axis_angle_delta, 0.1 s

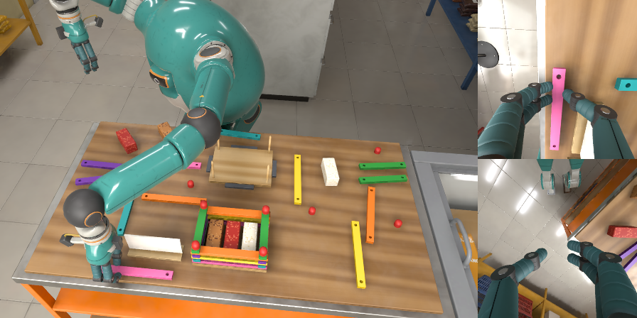R 369 -40 181, 0 0 -100, 0 100 0, 31, tips 0 -25 146, 12 23 147, -12 23 147. L 599 527 29, 1 1 -100, -70 -71 -2, 14, tips 0 17 146, 12 -14 147, -12 -14 147. Base. Camera 624 1008 839, -42 -52 -74, -78 63 0

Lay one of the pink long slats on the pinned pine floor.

right position: 0.0 0.0 0.0; gripper: 3.1; thumb: 0.0 0.0 0.0; index: 0.0 0.0 0.0; middle: 0.0 0.0 0.0
left position: 0.0 0.0 0.7; gripper: 0.0; thumb: 0.0 -0.8 -0.3; index: 0.0 0.6 -0.2; middle: 0.0 0.6 -0.2
base: 0.0 0.0 0.0
